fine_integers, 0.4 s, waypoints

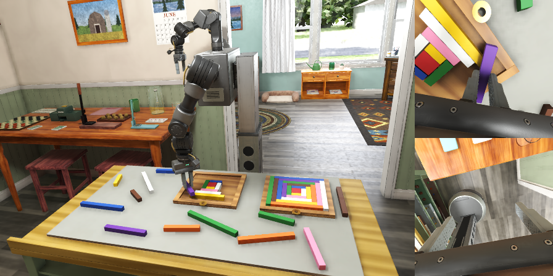R 414 -349 437, 0 0 -100, 0 -100 0, 110. L 73 587 77, 0 0 -100, 79 62 0, 18. Base. Camera -364 1639 711, 28 -89 -35, -96 -27 -8
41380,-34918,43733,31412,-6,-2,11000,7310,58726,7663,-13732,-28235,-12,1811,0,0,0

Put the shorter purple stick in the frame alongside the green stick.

41408,-34907,43733,31415,-4,9,11000,6200,55296,7663,-17911,-25789,-40,837,-65,1,11
